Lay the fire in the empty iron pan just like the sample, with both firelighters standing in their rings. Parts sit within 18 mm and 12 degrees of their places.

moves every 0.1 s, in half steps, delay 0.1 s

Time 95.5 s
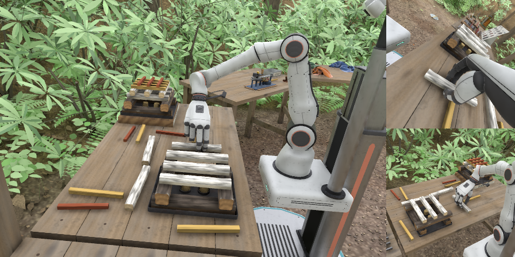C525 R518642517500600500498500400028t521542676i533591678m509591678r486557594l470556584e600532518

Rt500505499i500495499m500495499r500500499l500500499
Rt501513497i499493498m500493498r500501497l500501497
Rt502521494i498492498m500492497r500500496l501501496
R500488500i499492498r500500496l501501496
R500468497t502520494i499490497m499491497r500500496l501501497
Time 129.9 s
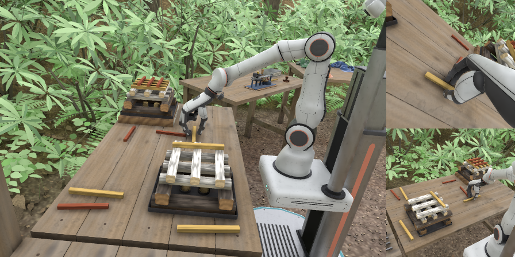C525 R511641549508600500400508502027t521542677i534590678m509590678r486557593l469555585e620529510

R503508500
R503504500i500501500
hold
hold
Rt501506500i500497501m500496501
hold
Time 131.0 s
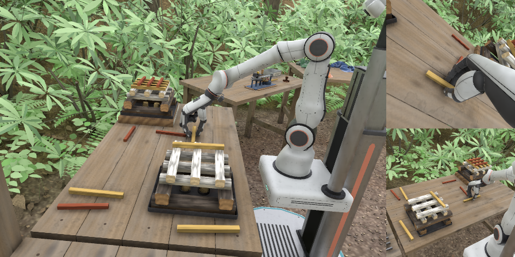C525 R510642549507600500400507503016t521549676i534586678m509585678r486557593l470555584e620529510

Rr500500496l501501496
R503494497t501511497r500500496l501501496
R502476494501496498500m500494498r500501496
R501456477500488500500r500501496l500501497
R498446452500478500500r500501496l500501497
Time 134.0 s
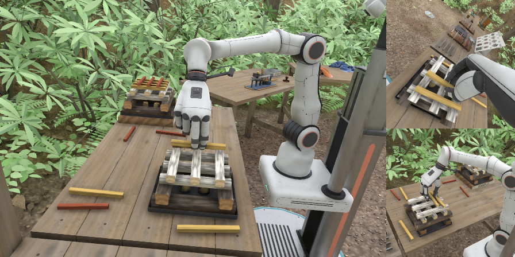C525 R511602449500600509495509401013t521551676i533585678m509584678r486561579l469560572e606530504

R500522503
R500512503
hold
hold
hold
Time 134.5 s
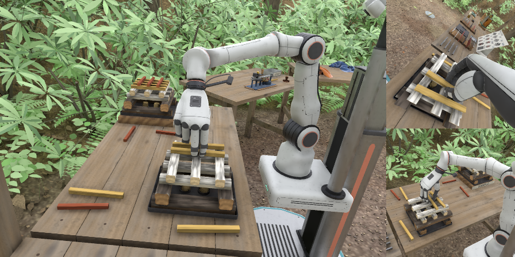C525 R511608448500600508496508400013t521551676i533585678m509584678r486561579l469560572e606530504

R502500501t500506498i500497499m500497498
R502502501t500501500i500499500m500499500
R502500501t500499500i500501500m500501500
R502494501t500499500i500502500m500502500
R502478501t500498500i500503500m500503500
R497460503t500498500i500503500m500503500
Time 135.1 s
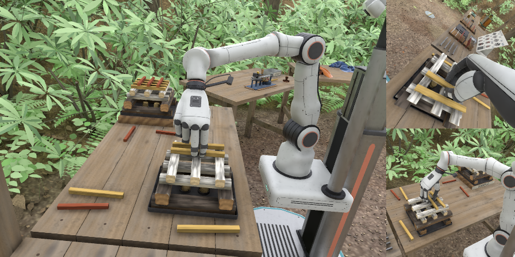C525 R511609448500600508496508400016t521548677i534585678m509585678r486561579l469560572e606530504

R478450508t500495500i500504500m500504500r500500504l501497503
R454452514i500502500r500498505l500498504
R431470521t500497500i500501500m500502500r500497510l501497508
R414492525498502499500t500498500l501499505
R406510526r500500505
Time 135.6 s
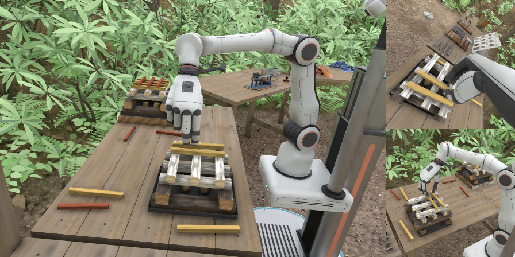C525 R502597450500600508496508400025t521543676i534590678m509590678r486558586l469557577e598532503

R406518526r500500503l500500502
R409526525i500501500r500500503l500500502
R411532525l500500502
R414536525500502503500r500500502l501500502
R416540523
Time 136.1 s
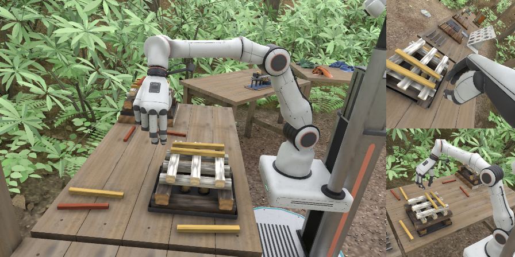C525 R477603456502600508495508400027t521542676i534591678m509591678r486558593l469556582e574544501

R417546525l501499502
R417552525
R425558521
R432562519500502503500
R443566518
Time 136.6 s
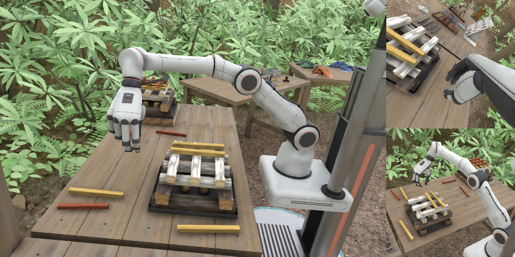C525 R455615462501600508494508400027t521542676i534591678m509591678r486557594l470555585e552564501

R459564512
R476552506
R489540504
R496520502
hold
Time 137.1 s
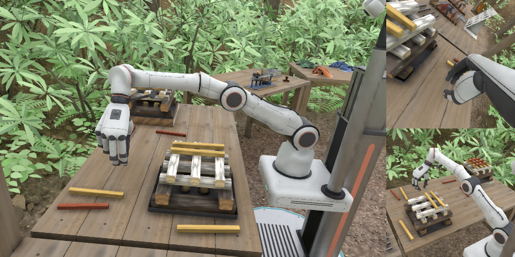C525 R445630465501600508493508401027t521542676i534591678m509591678r486557594l470555585e543578502

R502498501
hold
B500501500
B503509500
B508522500
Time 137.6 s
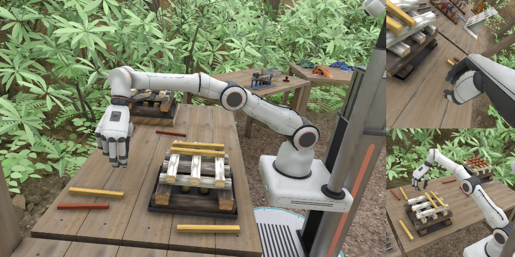C525 R444632465500600508493508401027t521542676i534591678m509591678r486557594l470555585e543578502

B514536500
B518546501
B519551501
B518551500
B516543500
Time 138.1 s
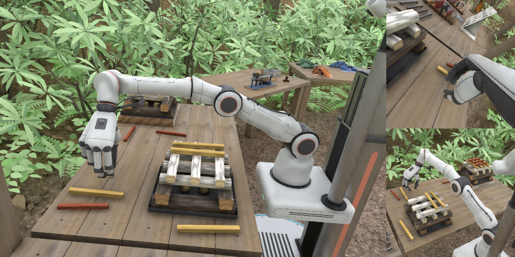C525 R436632445500600508493508401027t521542676i534591678m509591678r486557594l470555585e535578483

B513532500
B507517500
hold
hold
hold
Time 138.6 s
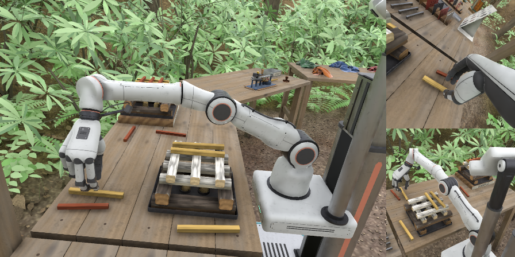C525 R429632431501600508493508401027t521542676i534591678m509591678r486557594l470555585e529578468

hold
hold
hold
hold
R502516501
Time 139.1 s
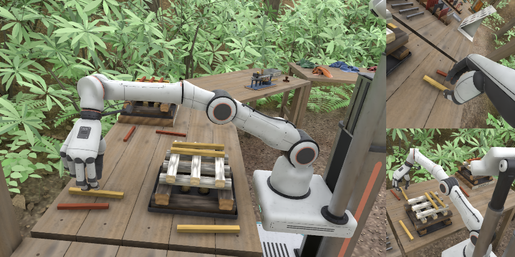C525 R430632431500600508493508401027t521542676i534591678m509591678r486557594l470555585e529578469

R502534501
R502542501
R502536501
R503526503
R503518503
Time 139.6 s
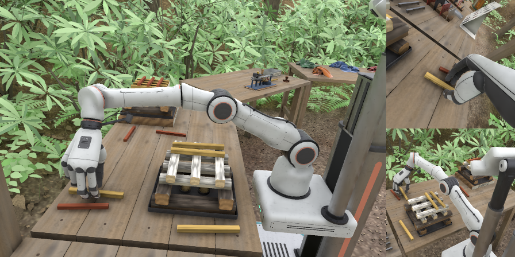C525 R429641431501600508493508401027t521542676i534591678m509591678r486557594l470555585e529577469

hold
R502502501
hold
Ri500500501
Rt500502500i500499500m500498500
Rt500504500i500496500m500495500
Rt500504500i500495500
Rt500504500m500495500
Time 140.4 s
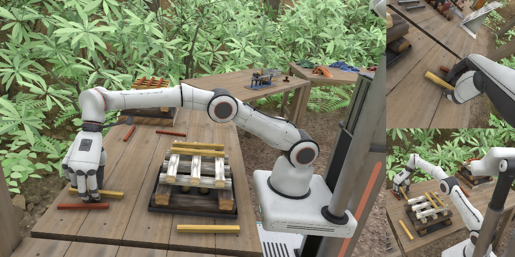C525 R430642431500600507493507401023t521544676i534589678m509588678r486557594l470555585e529577469

Rt500504500i500495500m500496500
Rt500504500i500496500
Rt500502499i500499499m500499499
Rt501507498i499498499m500497498r500500497l500501497
Rt501512496i499496498m499495497r500500496l501500496
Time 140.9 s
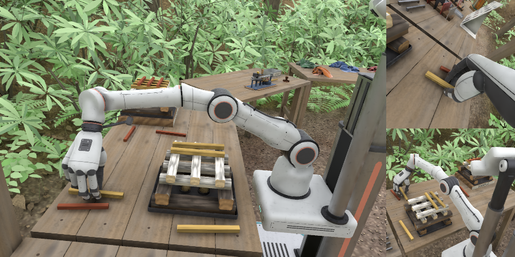C525 R429642431500600507493507401015t521548676i534584678m509584678r486557594l470555585e529577469

Ri499495499m499494498r500500496l501501496
R502496501t501511497i499494499m500494498r500500496l501501496
R502482501i499494498r500500496
R504460501r500501496l500501497
R512436502r500501496l500501497
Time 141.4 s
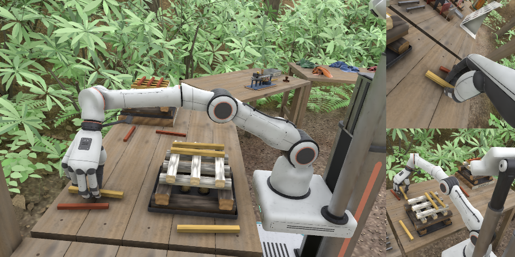C525 R429640431500600508493508401013t522550676i533584678m509583678r486557587l470557578e529577469

R522420502
R537412502r500501496l500501497
R553416505
R569422505r499501497l500501497
R576432506500498497500
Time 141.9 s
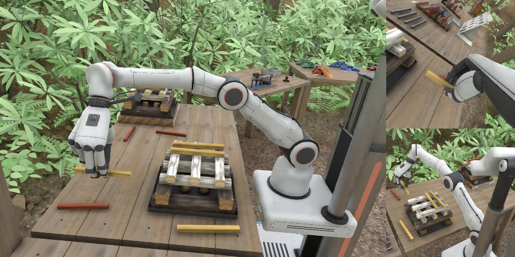C525 R438620432500600508493508401013t522550676i533584677m509583678r486559582l469559574e536565469

R586440506r499502498
R589450506
R596454507
R597460508501498498500
R599468507
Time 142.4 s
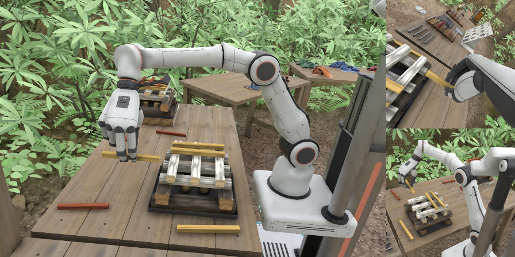C525 R462606433500600508494507400013t522550676i533584677m509583678r485560580l469559572e559544471

R600472505
R601478506
R601482506500498497500
R603488508
R603492508
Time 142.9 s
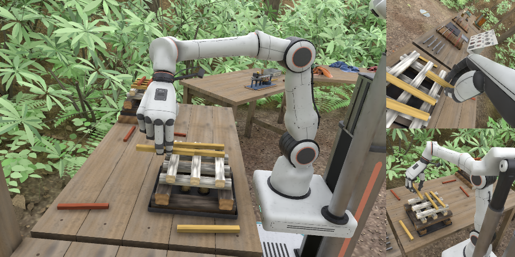C525 R488600435499600508495508400013t522550676i533584677m509583678r485560580l469559572e585532473

R594498506
R584506505
R561514504
R540518502500498497500
R517512501
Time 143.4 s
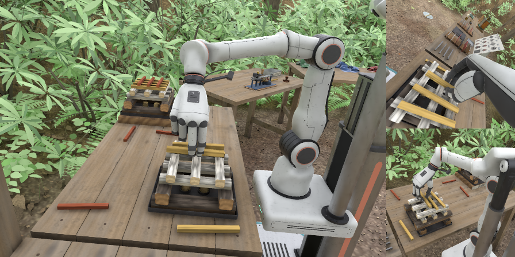C525 R508601436499600508495508400013t522550676i533584677m509583678r485560580l469559572e607529475

R506506502
hold
hold
R499512502501500498500
R500526503
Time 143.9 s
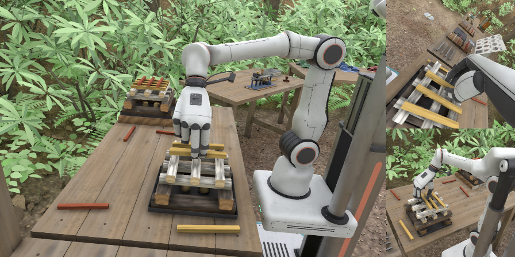C525 R511603436500600508496508400013t522550676i533584677m509583678r485560580l469559572e609529476

R500526503
R500516503
R502508501
Rt500511497i499495499m499493497
hold
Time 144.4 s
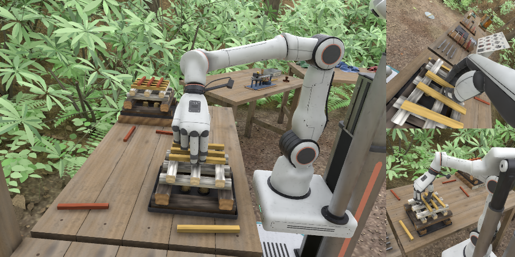C525 R510609437501600508496508400013t522550676i533584677m509583678r485560580l469559572e607529475

hold
R502500501t500508498i500496499m500495498
R502502501t500503499i500499499m500498499
R499500502t500499500i500501500m500501500
R499494502t500499500i500502500m500502500
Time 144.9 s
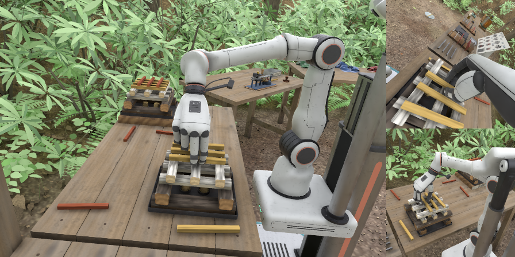C525 R511609437501600508496508400014t521549676i534584678m509583678r485560580l469559572e608529476

R500476500t500499500i500502500m500502500
R502460494t500498500i500503500m500502500
R511464465500498500500t500496500i500504500m500505500r500499502l500499502
R519480433500494500500t500496500r501496505l501496504
R524504411500494500500t500497500i500502500r500498508l501497507
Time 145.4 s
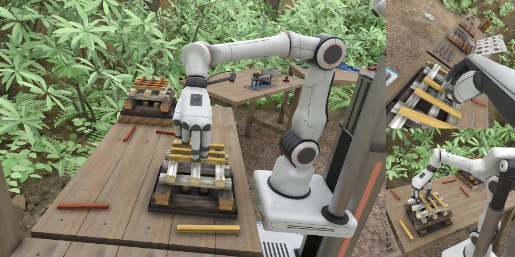C525 R512602431500600508497508400022t521545676i534589678m509588678r486559581l469558573e608529476

R525524404500494500500i500501500l501499504
R525540404498494499500m500501500r500500503l501500503
R526552407497494500500r500500503l501500502
R524566418496494502500r500500503l500500502
R519576430r500500503l500500502
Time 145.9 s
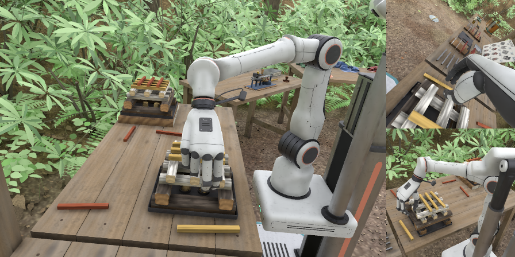C525 R517609408501600510503510401026t521543676i534590678m509591678r486557588l470556580e605529474

R512582458496498502500r500500503l500500502
R507584482r500500503l501500502
R504570495l501500503
R502548501
R500524503t500499500
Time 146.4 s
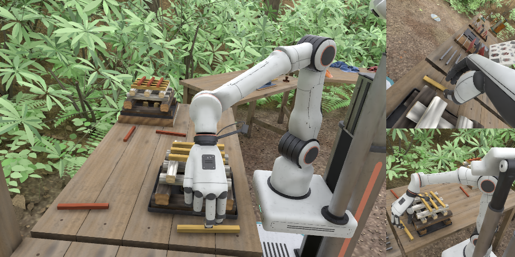C525 R520631397500600509505509401026t521543676i534590678m509591678r486558593l470556584e599529471

hold
R500500503
R500500503500500500500
hold
R500500503
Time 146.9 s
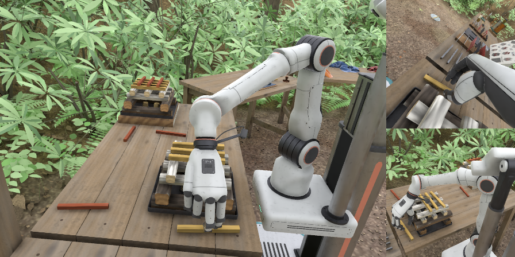C525 R520634397500600508505508400027t521542676i534590678m509591678r486558594l470556584e598529470

R502514501
R502530501
R502536501
R500532503
R500524503
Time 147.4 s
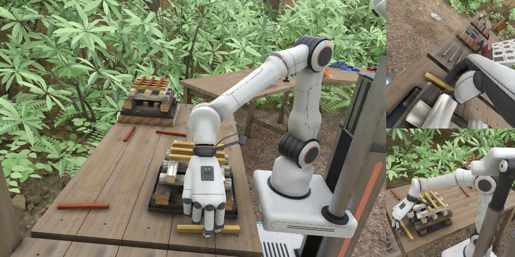C525 R520640397500600508505508400027t521542676i534590678m509591678r486558594l470556584e596530469

R500516503
R502506501
hold
Ri500502501
Rm500500501
Rt500502501i500500501m500498501
Rt500504500i500497500m500496500
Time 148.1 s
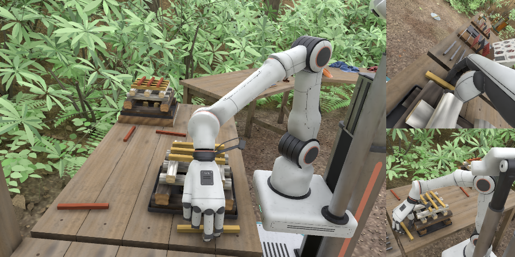C525 R520643397500600508505508400026t521542676i533589678m509591678r486558594l470556584e594530468

Rt500505500i500496500m500495500
Rt500506500i500495500m500495500
Rm500495500
Rt500501500i500499500m500499500
Rt501506498i500498499m500497498r500500498l500500499
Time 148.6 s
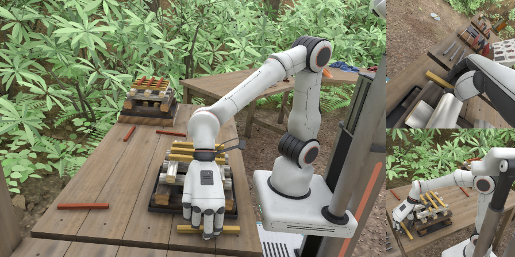C525 R520643397500600507505507400015t521548677i534585678m509584678r486558594l470556584e594530468

Rt501511496i499495498m500495497r500500496l501500496
R502500504t501513496i499494498m499494497r500500496
R502484504r500500496l501501496
R502464504i499493498m499494498r500500496l501501496
R500440503m500494498r500501496
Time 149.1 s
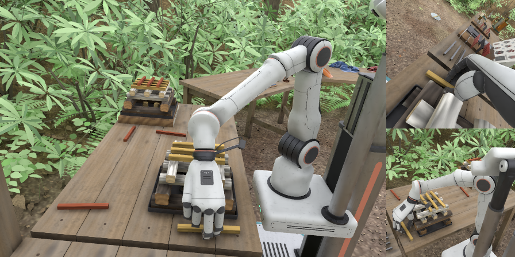C525 R520642397500600508505508400013t521550676i533584678m508584677r486557589l470556580e595530469

R500422503r500501496l500501497
R499412507r500501496l500501497
R496406515
R490410528500502500500i499494498r499501496l500501497
R484412541500504500500
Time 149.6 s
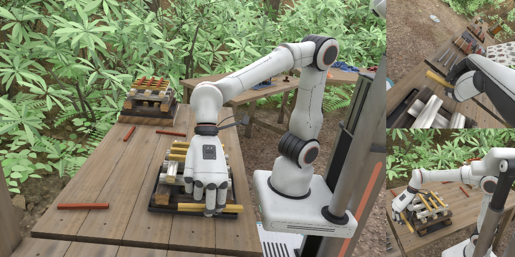C525 R520622399499600508505508400012t521550676i533584678m509583678r486558583l470558575e602529472

R480424556501506498500
R476438566501506498500r500502499l500501499
R473456574501506498500
R471474575501506498500
R475494568501506498500
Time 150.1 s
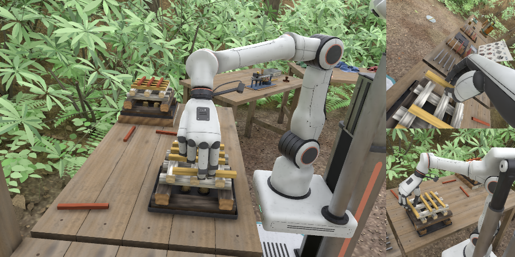C525 R515604412499600507501507400012t521550676i533584678m509583678r486560580l469559572e606529475

R480508556501506498500
R489522532
R497528513
R500524503
R502516501
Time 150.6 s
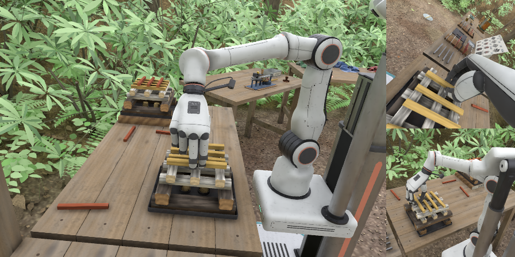C525 R510605425501600507496507400012t521550676i533584678m509583678r486561580l469560572e605529475

hold
R502500501
hold
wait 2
R502502501t501508498i499496499m500495498
Rt500503499i500499499m500498499
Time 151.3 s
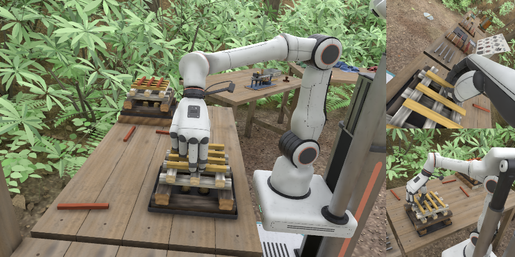C525 R510608425501600508496508400012t521550676i533584678m509583678r486561580l469560572e605529475

Rt500499500i500501500m500501500
R500494503t500499500i500501500m500502500
R500476503t500499500i500502500m500502500
R496460502t500498500i500503500m500502500
R476454498500498500500t500497500m500503500r500499501l500499501
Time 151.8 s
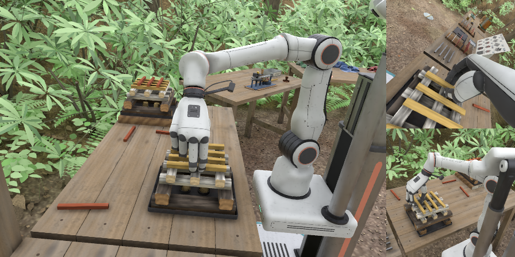C525 R510608425501600508496508400016t521548676i533585678m509585678r486561580l469560572e605529475

R447460495t500497500m500503500r500500505l501498505
R421480492498496499500t500498500i500501500r500498505l500498504
R407502493497496500500r500498509l501498507
R403518492497496500500t501499500r500498507l500500505
R404526490497494500500r500499506l500501504
